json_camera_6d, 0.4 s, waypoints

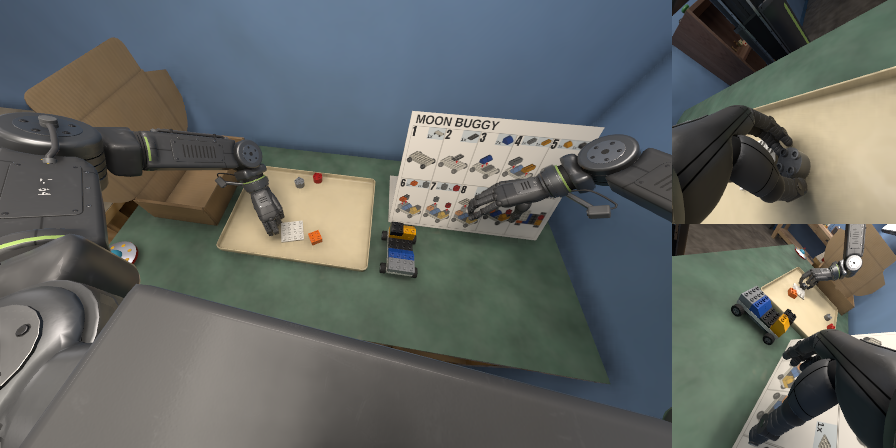R 374 -16 537, 1 52 86, -99 -10 7, 80, tips 13 -7 104, 18 85 106, 3 85 106, -11 86 102, -23 83 88. L -190 3 649, 0 52 86, -48 -75 45, 36, tips 13 -14 105, 20 -65 106, 5 -61 105, -8 -33 55, -18 -32 50. Camera 581, 0 -52 -86
{"right": {"position": [0.374, -0.016, 0.537], "rotation": [-0.118, 0.851, -0.512, -0.993, -0.098, 0.065], "gripper": 0.080, "thumb": [0.013, -0.007, 0.104], "index": [0.018, 0.085, 0.106], "middle": [0.003, 0.085, 0.106], "ring": [-0.011, 0.086, 0.102], "little": [-0.023, 0.083, 0.088]}, "left": {"position": [-0.190, 0.003, 0.649], "rotation": [-0.877, 0.410, -0.250, -0.480, -0.751, 0.453], "gripper": 0.036, "thumb": [0.013, -0.014, 0.105], "index": [0.020, -0.065, 0.106], "middle": [0.005, -0.061, 0.105], "ring": [-0.008, -0.033, 0.055], "little": [-0.018, -0.032, 0.050]}}

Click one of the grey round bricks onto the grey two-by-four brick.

{"right": {"position": [0.374, -0.016, 0.537], "rotation": [-0.118, 0.851, -0.512, -0.993, -0.098, 0.066], "gripper": 0.080, "thumb": [0.013, -0.007, 0.105], "index": [0.018, 0.086, 0.105], "middle": [0.003, 0.086, 0.106], "ring": [-0.011, 0.086, 0.102], "little": [-0.023, 0.085, 0.087]}, "left": {"position": [-0.190, 0.003, 0.649], "rotation": [-0.877, 0.410, -0.250, -0.480, -0.751, 0.452], "gripper": 0.023, "thumb": [0.012, -0.019, 0.105], "index": [0.020, -0.055, 0.106], "middle": [0.005, -0.056, 0.105], "ring": [-0.008, -0.033, 0.054], "little": [-0.018, -0.032, 0.050]}}
